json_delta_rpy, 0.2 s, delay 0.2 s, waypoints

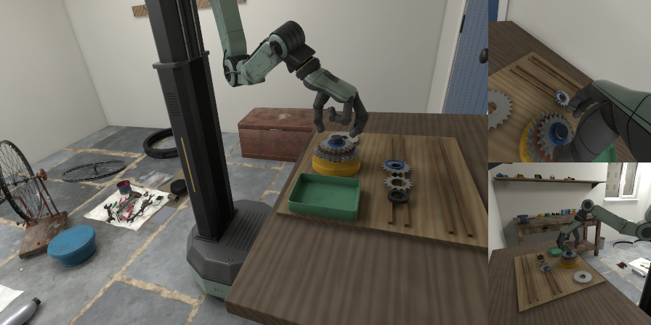R 520 -292 976, 0 0 -100, 99 -10 0, 66, tips 20 13 149, 31 98 150, 8 99 150, -13 49 80. Base. Camera 598 -1046 1298, -38 79 -48, 92 37 -12

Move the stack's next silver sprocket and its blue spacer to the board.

{"arm": {"position": {"x": -0.3, "y": 0.3, "z": -14.7}, "rotation": {"roll": 0.0, "pitch": 0.1, "yaw": 0.6}, "grip": 0.58, "thumb": {"thumb_x": -0.2, "thumb_y": -0.2, "thumb_z": -0.1}, "index": {"index_x": 0.0, "index_y": 0.5, "index_z": 0.2}, "middle": {"middle_x": 0.0, "middle_y": -0.2, "middle_z": 0.1}, "ring": {"ring_x": 0.0, "ring_y": 0.0, "ring_z": 0.1}}, "base": {"forward": -0.1, "left": 0.0, "turn_left": 0.0}}
